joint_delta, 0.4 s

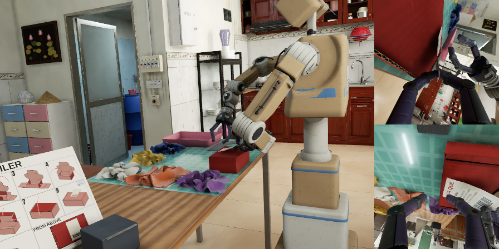R joints 90 16 -122 78 -27 11 -26, 477 -56 925, 14 51 -85, -99 -2 -17, 39, tips 0 -28 146, 0 27 147. L joints 38 23 -108 100 40 -26 -121, 363 -34 911, 64 -70 -32, 45 1 89, 0, tips 0 9 145, 0 -3 144. Torso joints 590. Base. Camera -158 1495 1287, 46 -87 -16, -89 -45 -7

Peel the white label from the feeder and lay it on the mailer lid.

R462468497453516493491501t500500500i500500500 L533517524533398449608500t500489495i500514493 B500500500
